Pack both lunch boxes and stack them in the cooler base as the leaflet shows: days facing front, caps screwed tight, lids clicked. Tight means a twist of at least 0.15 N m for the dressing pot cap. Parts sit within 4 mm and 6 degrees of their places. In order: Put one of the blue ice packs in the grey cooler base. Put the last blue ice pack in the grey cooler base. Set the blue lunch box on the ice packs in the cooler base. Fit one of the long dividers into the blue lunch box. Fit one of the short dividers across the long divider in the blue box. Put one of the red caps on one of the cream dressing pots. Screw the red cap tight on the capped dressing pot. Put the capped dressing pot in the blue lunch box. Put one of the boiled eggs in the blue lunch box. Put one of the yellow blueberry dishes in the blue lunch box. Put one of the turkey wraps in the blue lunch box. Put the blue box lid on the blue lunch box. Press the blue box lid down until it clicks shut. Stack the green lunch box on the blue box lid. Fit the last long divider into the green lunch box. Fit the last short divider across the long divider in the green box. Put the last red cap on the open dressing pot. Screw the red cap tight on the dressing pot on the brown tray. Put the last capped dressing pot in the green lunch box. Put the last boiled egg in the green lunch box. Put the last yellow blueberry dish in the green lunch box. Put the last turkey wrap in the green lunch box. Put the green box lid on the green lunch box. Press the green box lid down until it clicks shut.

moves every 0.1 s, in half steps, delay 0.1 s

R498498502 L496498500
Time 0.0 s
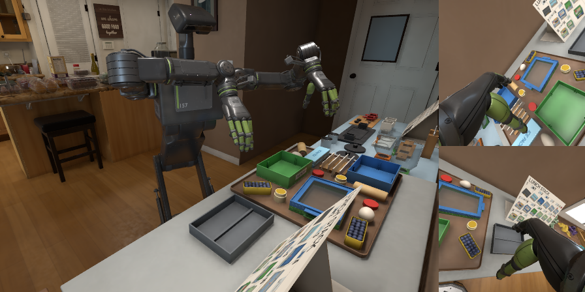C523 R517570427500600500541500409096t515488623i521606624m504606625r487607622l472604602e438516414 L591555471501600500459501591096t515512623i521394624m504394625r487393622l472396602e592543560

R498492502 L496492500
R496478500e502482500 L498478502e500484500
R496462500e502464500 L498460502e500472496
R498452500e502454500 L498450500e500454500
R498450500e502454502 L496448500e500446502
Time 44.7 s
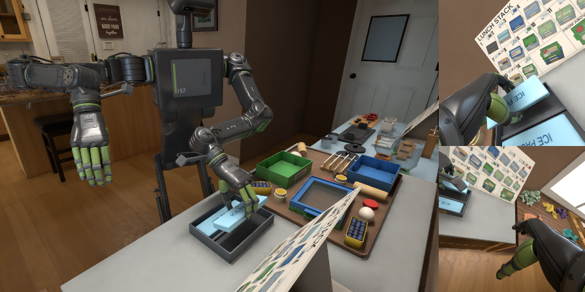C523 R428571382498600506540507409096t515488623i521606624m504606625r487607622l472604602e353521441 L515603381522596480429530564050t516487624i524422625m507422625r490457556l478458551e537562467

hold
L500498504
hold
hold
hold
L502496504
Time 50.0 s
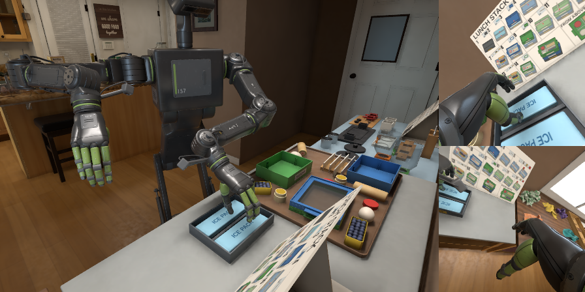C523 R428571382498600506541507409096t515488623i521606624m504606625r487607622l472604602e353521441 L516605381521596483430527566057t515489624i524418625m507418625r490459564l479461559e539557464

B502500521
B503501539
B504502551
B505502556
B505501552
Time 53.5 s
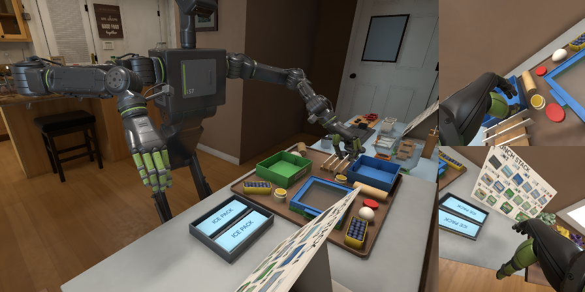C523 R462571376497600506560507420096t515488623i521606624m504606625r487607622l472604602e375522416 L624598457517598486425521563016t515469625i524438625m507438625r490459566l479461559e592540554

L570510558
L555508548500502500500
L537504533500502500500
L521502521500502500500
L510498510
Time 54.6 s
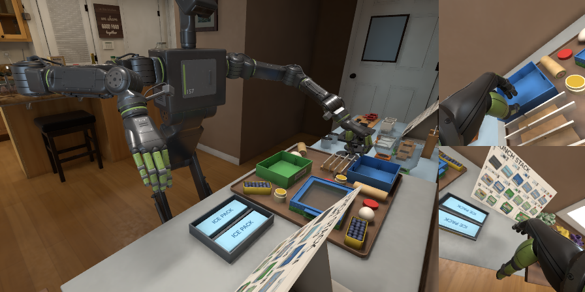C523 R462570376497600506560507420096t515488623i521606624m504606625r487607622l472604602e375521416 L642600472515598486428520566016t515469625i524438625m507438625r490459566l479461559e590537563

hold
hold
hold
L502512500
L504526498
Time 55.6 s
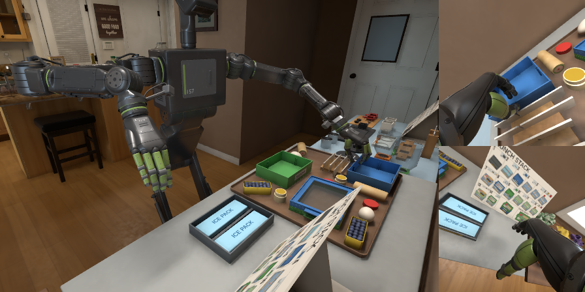C523 R462570376497600506560507420096t515488623i521606624m504606625r487607622l472604602e375522416 L643609471516598485428521566016t515469625i524438625m507438625r490459566l479461559e590541561

L506500492
L508498492
L508498494
L502502500
L496506504
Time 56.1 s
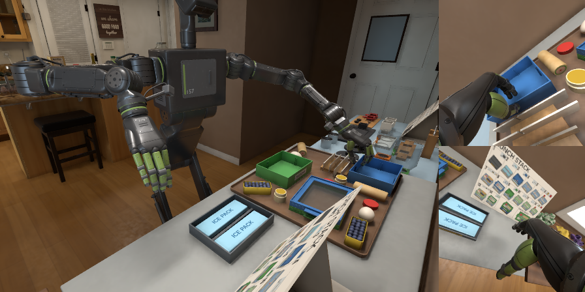C523 R462570376497600506560507420096t515488623i521606624m504606625r487607622l472604602e375521416 L645610469515598485428521566016t515469625i524438625m507438625r490459566l479461559e590542558

L494508506
L494508506
hold
L498500502
hold
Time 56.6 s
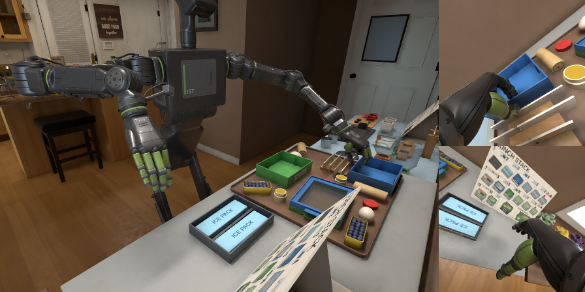C523 R462570376497600506560507420096t515488623i521606624m504606625r487607622l472604602e375522416 L644612470515598485428521566016t515469625i524438625m507438625r490459566l479461559e590543559

hold
L498498500t500494500i500503501m500504501
hold
Lt500494500i500505500m500505500
Lt500494500i500506500m500506500
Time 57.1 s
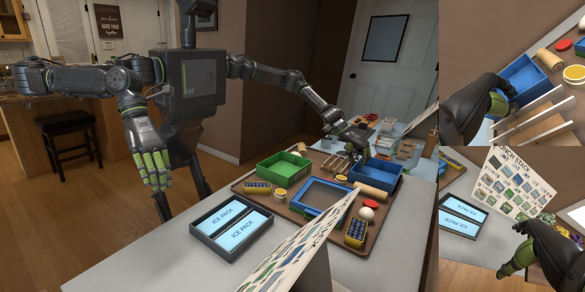C523 R462570376497600506560507420096t515488623i521606624m504606625r487607622l472604602e375522416 L644612470515598485428521566009t515464625i524440626m507441626r490459566l479461559e590543558

Lt500494500i500506500m500506500
Lt500500499i500506500m500506500
Lt500493498i499503499m499503498
Lt501484494i498506497m499506496r500500498l500500498
Lt503474489i498508495m499509494r500500497
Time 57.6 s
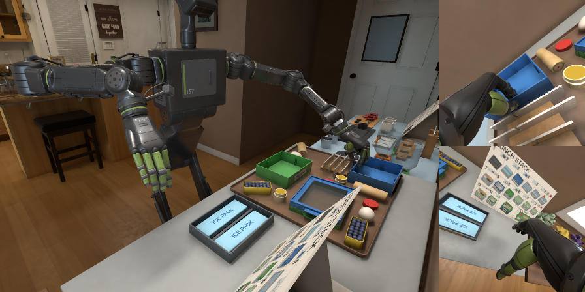C523 R462570376497600506560507420096t515488623i521606624m504606625r487607622l472604602e375522416 L644612470515598485428521566000t515461625i524447626m506447626r490459565l479461559e590543558

L498492502498500498500t503475489i498510495m499510494l501500497e500492504
L498484502494500494500i498511495m499511494r500500497
L498470504490500490500i497512495m499512494r500500497l501499497
L496462506486500486500
L496450506483500481500r500500497l500500498
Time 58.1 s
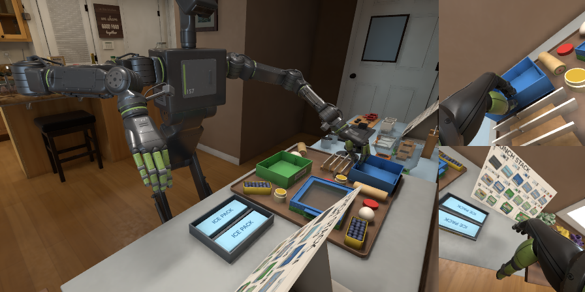C523 R462570376497600506560507420096t515488623i521606624m504606625r487607622l472604602e375521416 L644608470521596481429528565000t515458624i524446625m506445626r490460561l479460555e590542561

L496446504479500479500m499513493l500500498
L496452502481500481500
L496464502486500486500t503478491m498514492r500499498l500499498
L498480502
hold
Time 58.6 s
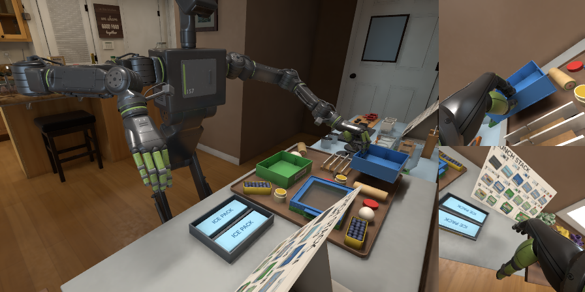C523 R462570376497600506560507420096t515488623i521606624m504606625r487607622l472604602e375521416 L643597471535588467435548559000t515458624i523445625m505445626r490459558l479460552e587542569

L498496500498500498500r499499499l500499499
hold
hold
L498496502t503478490i497514494r500499499
hold
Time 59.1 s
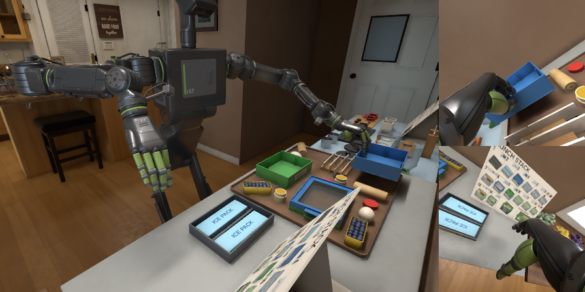C523 R462570376497600506560507420096t515488623i521606624m504606625r487607622l472604602e375521416 L643597470536587467435549559000t514458624i523445626m503445626r490458556l478459551e587543569

hold
L500496504
hold
hold
hold
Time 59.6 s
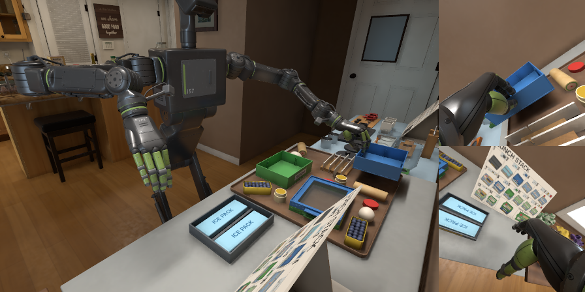C523 R462570376497600506560507420096t515488623i521606624m504606625r487607622l472604602e375521416 L644597471536587467435549559000t514458624i522445626m503445626r490457556l478459551e587542570

hold
L498498500t502479491m502514492e496514502
Le492524504
Le488532506
Lm503515491e488532504
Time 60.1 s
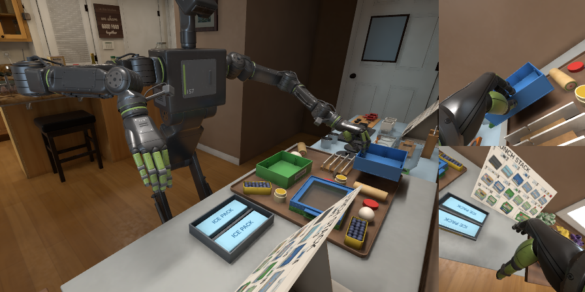C523 R462570376497600506560507420096t515488623i521606624m504606625r487607622l472604602e375522416 L643597471536587467436549559000t514458624i522445626m501446626r490457556l478459551e586545570

Le488530504
L498496502m501514492e486534502
Lm496511493e484538502
Le482540499
Lm499514492e480542497
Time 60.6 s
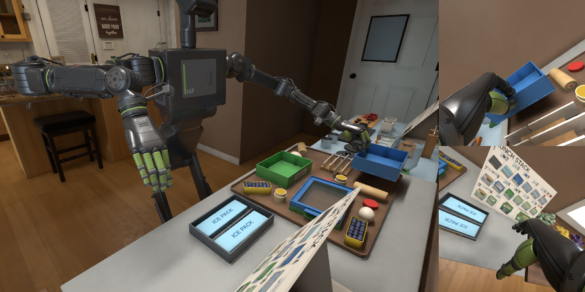C523 R462571376497600506560507420096t515488623i521606624m504606625r487607622l472604602e375521416 L643597471536587467436549559000t514458624i522445625m506445626r490457556l478459551e582554571

Le478544495
Le478544493
Le476546489
Le472550485
L498498502e471550481
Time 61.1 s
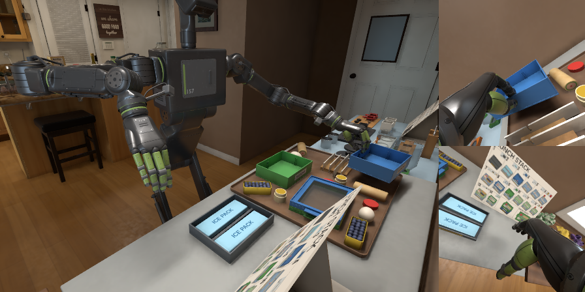C523 R462570376497600506560507420096t515488623i521606624m504606625r487607622l472604602e375521416 L643597471536587467436549559000t514458624i523446625m510445626r490457556l478459551e577565570

Le469550477
Le469550473
Lt504479491i498512495e467550469
Le465548463
Le463544457
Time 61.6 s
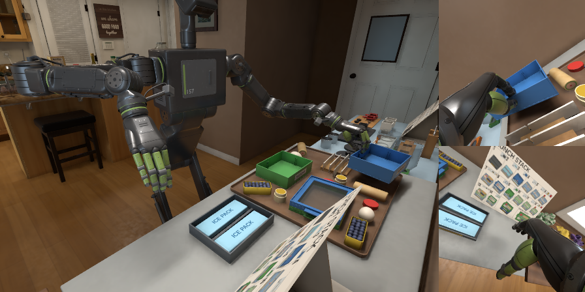C523 R462571376497600506560507420096t515488623i521606624m504606625r487607622l472604602e375522416 L644597471536587467436549559000t514458624i523446625m510445626r490457556l478459551e568579564

L498496500m495516491e463542453
L486488504498508500500e480520483
L470476511498520500500e501492530
L451462521500532498500
L435454526500544500500
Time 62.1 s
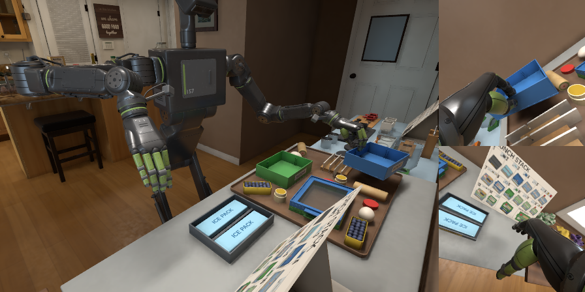C523 R462571376497600506560507420096t515488623i521606624m504606625r487607622l472604602e375521416 L639594472532587463442549565000t514458624i523446625m510445626r490457556l478459551e562585560

L429452530498552500500
L427456530498554500500e522432577
L429460532498554502500t505479491m495517490e508450554
L433464536498554502500e501468536
L435466540498554502500e497484522
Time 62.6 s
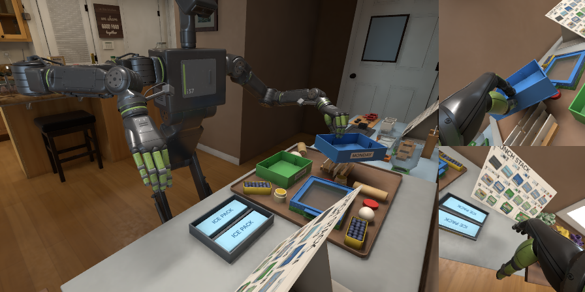C523 R462570376497600506560507420096t515488623i521606624m504606625r487607622l472604602e376521416 L619583479512587453479549585000t515458624i523446625m510445626r490457556l478459551e567570581

L437470546498554502500
L441474550498556502500
L444478554500556502500
L446484558500554502500
L448488563500554502500t505479491i498511495m495517489
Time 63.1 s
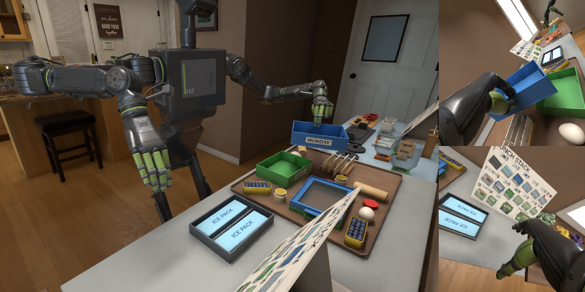C523 R462570376497600506560507420096t515488623i521606624m504606625r487607622l472604602e376521416 L602577492488587453524549584000t515458624i523446625m509445626r490457556l478459551e566567585

L456492559500550502500
L465496549500542502500
L473498535500530502500
L481500523500518502500
L490500514502510502500
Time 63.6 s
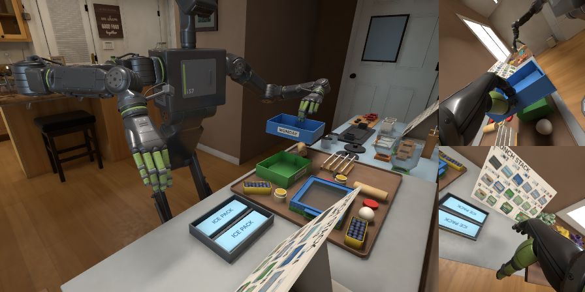C523 R462570376497600506560507420096t515488623i521606624m504606625r487607622l472604602e376521416 L592576505471587460553549570000t515458624i523445625m509445626r490457556l478459551e567565586

hold
hold
hold
Lt505479491m496518489
B501499499
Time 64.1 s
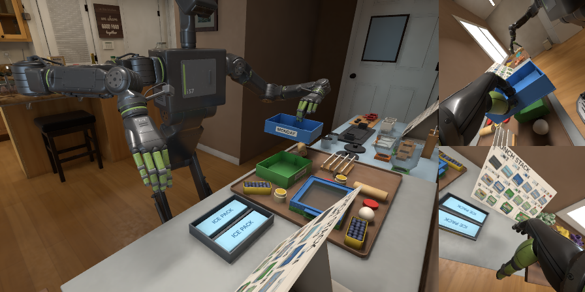C523 R462570376497600506560507420096t515488623i521606624m504606625r487607622l472604602e376521416 L591576506470587462554548568000t516458624i523445625m509445625r490457556l478459551e567564586

L498496500498500502500 B504494492
L498496500m499516490 B510484482
Lm499514491 B516474470
B522465460
B527458452
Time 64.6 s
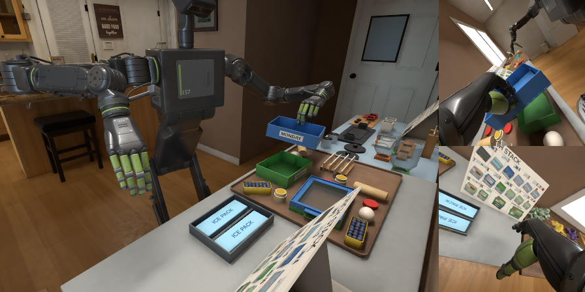C523 R449570368497600505554506416096t515488623i521606624m504606625r487607622l472604602e368521414 L586576490466587463558550564000t517459624i523444626m507447625r490457556l478459551e568565573

L498498494t501479491i498514495m497515491 B530452445
B531447440
B533445437
Lt500478491m501510494 B533445437
B532446439
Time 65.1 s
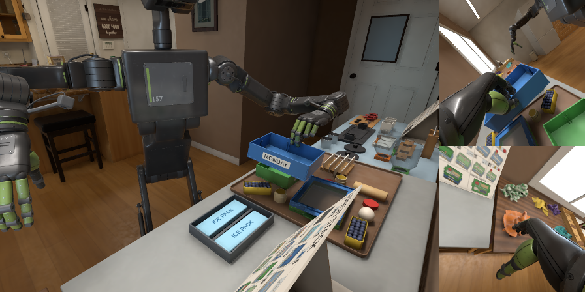C523 R402571345498600507534507406096t515488623i521606624m504606625r487607622l472604602e335521408 L563576432459587472571549550000t518459624i524444626m504449624r490457556l478459551e565565521

B530449443
Lt498478490m498512492 B527455448
B523462456
B519470465
B514479476
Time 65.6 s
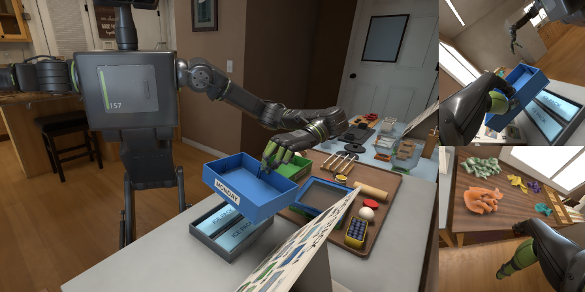C523 R357571334500600507515507401096t515488623i521606624m504606625r487607622l472604602e302521410 L532576388455587481580549535000t519459624i524444626m508448624r490457556l478459551e550565473

B507489487
Lt497478491i497513495
hold
hold
hold
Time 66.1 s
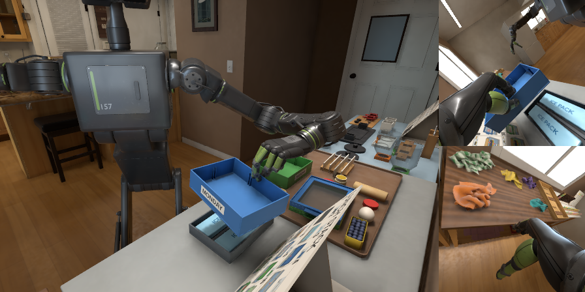C523 R350570334500600506512506401096t515488623i521606624m504606625r487607622l472604602e295521411 L527576382454587482581549532000t519459625i524444626m508448624r490457556l478459551e546565463

Lt496478490m497511493
hold
hold
Lt496479491i498514494m500510494
hold
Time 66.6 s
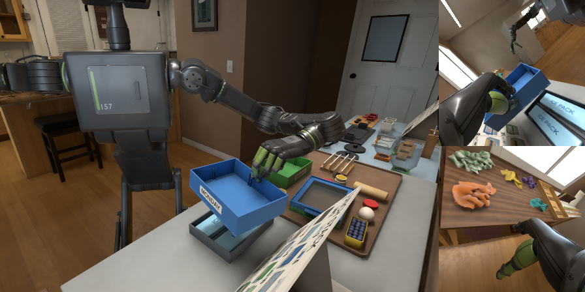C523 R350571333500600507512507401096t515488623i521606624m504606625r487607622l472604602e295521411 L526576382454587482581549532000t517459624i524444626m505448624r490457556l478459551e546564463

hold
L500514510498514500500i496511496m498513493
L499534518498528500500i496509497m497515492
L501552522498540500500e509492470
L501562526500548500500i497511495m496515491e515480464
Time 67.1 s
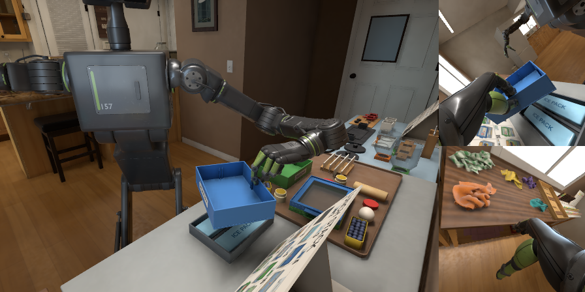C523 R350570333500600507512507401096t515488623i521606624m504606625r487607622l472604602e295521411 L526582384452587488585549520000t515459624i524445626m507446626r490457556l478459551e546565461

L501558526500544500500m500513492e513480464
L501546524498538500500e509486468
L501530518498526500500e505492476
L500516512500516500500e502494484
L500506506
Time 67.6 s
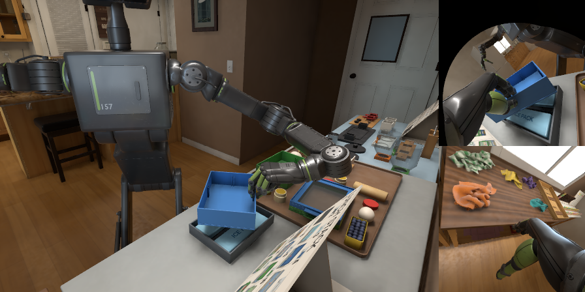C523 R350570333500600507512507401096t515488623i521606624m504606625r487607622l472604602e295521411 L527595391451587504587549490000t514459624i524445625m505445626r490457556l478459551e549561452

hold
hold
L498496502
L498498502t501479491m500514492
L502510506502498502500e504494504
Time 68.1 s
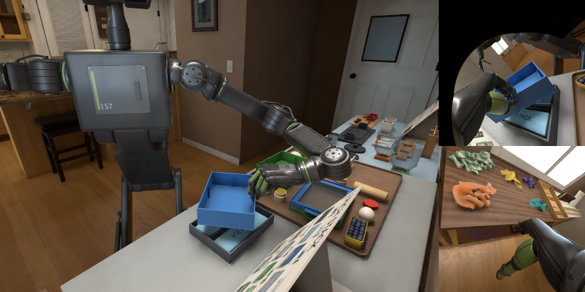C523 R350570333500600507512507401096t515488623i521606624m504606625r487607622l472604602e295521411 L527596391452587506587549489000t514459624i524445625m505445626r490457556l478459551e549560451

L506524510502496504500e506490504
L506536508502496502500e500500502
L502540504
L500528502
L500512502
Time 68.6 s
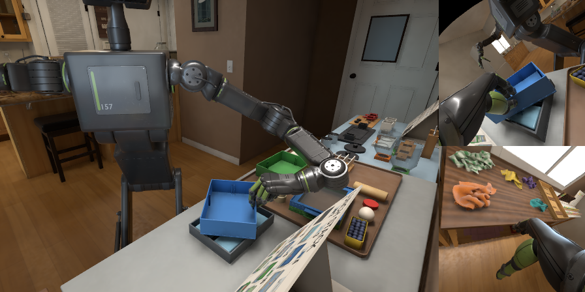C523 R350570333500600507512507401096t515488623i521606624m504606625r487607622l472604602e295522411 L528605392450587506586550492000t514459624i524445625m504445626r490457556l478459551e549561451

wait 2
L498500502t501485494i498509497m501511494
Lt500495498i499503499m501504498
Lt500501500i500499500m500499500
Lt500503500i500497500m499497500
Lt500505500i500495500m499495500
Lt501510500i500492500m500492500r500500503l500500503
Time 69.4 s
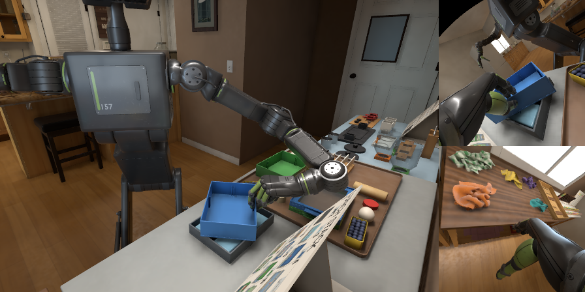C523 R350570333500600507512507401096t515488623i521606624m504606625r487607622l472604602e295522411 L528606392451587506586550492003t514461624i524443626m504443626r490457556l478459551e548562451

Li500495500m502495500r500501504l500501503
Lt501505500m502498499r500502507l501502506
Lt500501500i500501499m502501499r500501504l500501504
L500496502t500499500i500501500r500500504l500500503
Lr500500502l500500502
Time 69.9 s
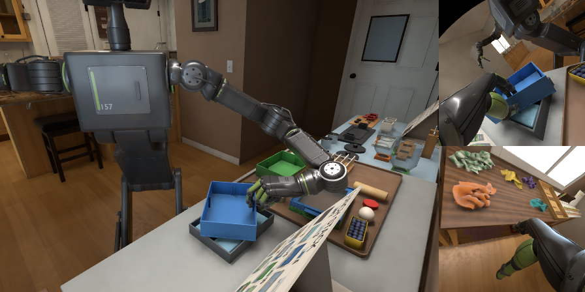C523 R350570333500600507512507401096t515488623i521606624m504606625r487607622l472604602e295522411 L528606392450587506586550492017t515470624i524437625m505437625r490459562l478460556e548562451

Lr500500502
L500496502r500500502
L500488502l501500501
L500478502r500501501
L500462502
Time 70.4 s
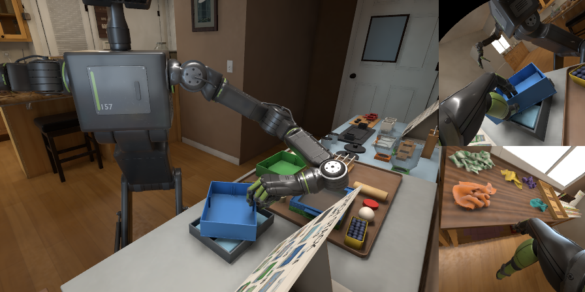C523 R350570333500600507512507401096t515488623i521606624m504606625r487607622l472604602e295522411 L528604392450587506586550491016t515469624i524438626m506437625r490459566l479460559e549561451

L500446502l500501501
L500448502
L500460502
L498476502
hold
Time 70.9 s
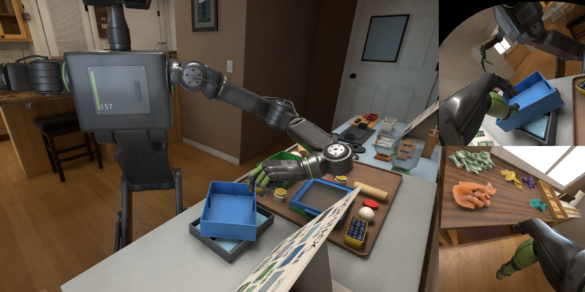C523 R350570333500600507512507401096t515488623i521606624m504606625r487607622l472604602e295522411 L528593392451587506586550491016t515469624i524438626m506437625r490460566l479461560e551556453

hold
hold
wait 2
R502498502500500498500
R508500504500500494500
R518502507502502488500
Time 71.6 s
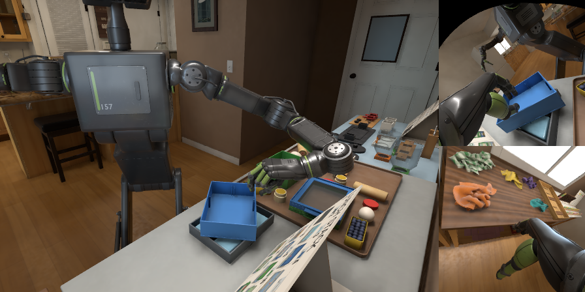C523 R350570333501600507512507401096t515488623i521606624m504606625r487607622l472604602e295522411 L528593392450587506586550492016t515469624i524438626m506437625r490460566l479461560e551556453

R528502511505502480500
R540500513505504474500
R548500515505506466500
R554498518507508460500
R560492518511510454500
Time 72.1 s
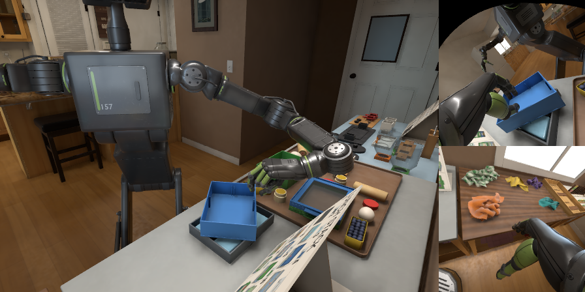C523 R362571336525596511510508401096t515488623i521606624m504606625r487607622l472604602e295522412 L528593392450587506586550492016t515469624i524438626m506437625r490460566l479461560e551556453

R565484520515514448500e500500506
R567476520518518440500e500498508
R566468518520520437500e500502510
R562458514524526433500e498504510
R556448508528530427500e498504510
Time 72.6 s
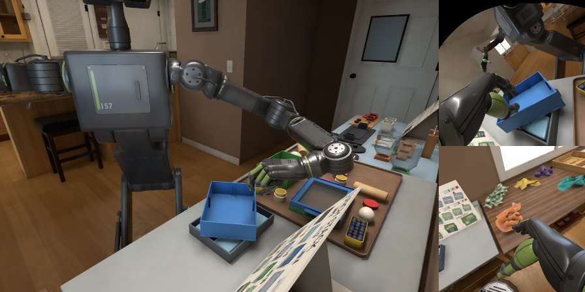C523 R382564341572567517502522402096t515488623i521606624m504606625r487607622l472604602e294523413 L528593392450587506586550492016t515469624i524438626m506437625r490460566l479461560e551556453

R544442499532534423500e498504510
R526440489536540421500e496506512
R507440476540546419500e494506512
R487444466544550417500e496504512
R465454459546552415500e496504512
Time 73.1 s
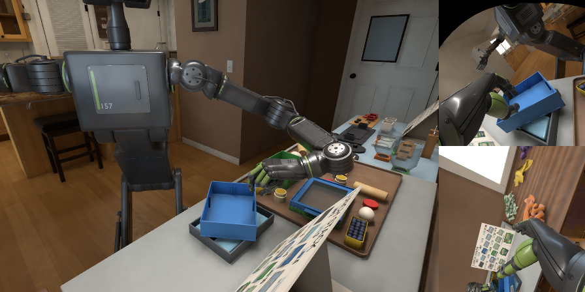C523 R391546337600496492496555417096t515488623i521606624m504606625r487607622l472604602e293524416 L528593392450587506586550492016t515469624i524438626m506437625r490460566l479461560e551556453

R447466456549556413500e496504510
R433478458549558413500e496502510
R425488464548560415500e498502508
R423496476545558413500e498502506
R420504490541558411500e500500504
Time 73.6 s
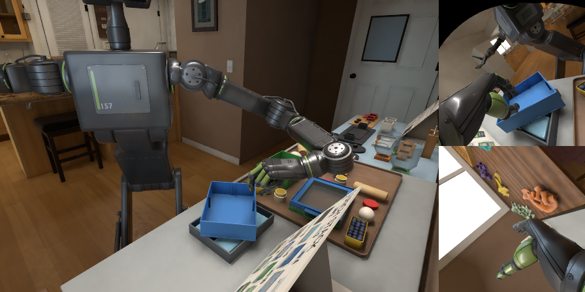C523 R372537323551446433519583448096t515488623i521606624m504606625r487607622l472604602e293525419 L528593392450587506586550492016t515469624i524438626m506437625r490460566l479461560e551556453

R422510506537556411500e500498502
R421524518535558411500e500498502
R421538526533560411500e500500500
R423550528533560411500e500500498
R431560522533558413500e502496492 Le502500500
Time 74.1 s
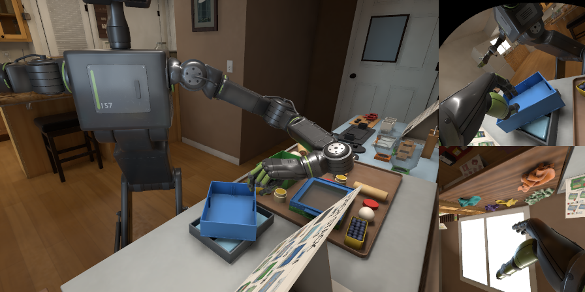C523 R347545325464469412559566453096t515488623i521606624m504606625r487607622l472604602e292525420 L528593392450587506586550492016t515469624i524438626m506437625r490460566l479461560e551555453

R444562510530554415500
R460556501528550421500
R474552499526546423500
R488542500524544427500
R498534504522544429500
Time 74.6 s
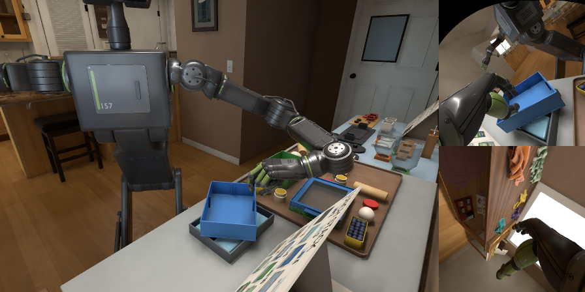C523 R334564328428536441569529434096t515488623i521606624m504606625r487607622l472604602e293524417 L528592392450587506586550492016t515469624i524438626m506437625r490460566l479461560e551555453

R504528506520544433500
R512522506518542436500
R518514507516540440500
R520508507516538444500
R524502507515536450500
